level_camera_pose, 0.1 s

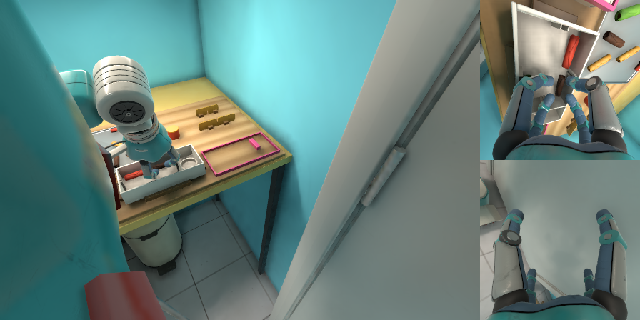R 316 547 -297, 47 66 58, 86 -20 -48, 126, tips 0 -73 123, 72 0 123, 0 72 123, -72 0 123. L -184 330 347, -13 93 34, -99 -14 1, 29, tips 0 21 123, 21 0 123, 0 -22 124, -22 0 123. Base. Head 52 43. Camera 1236, 0 68 73, 100 0 0
R579637176547566558586480452126t500500500i500500500m500500500r500500500 L454583337487593534401486501029t500500500i500500500m500500500r500500500 B500500500 E500500

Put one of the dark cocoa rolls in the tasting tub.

L454580337486593533401486499029i500500499m500500499r495500501 E500499
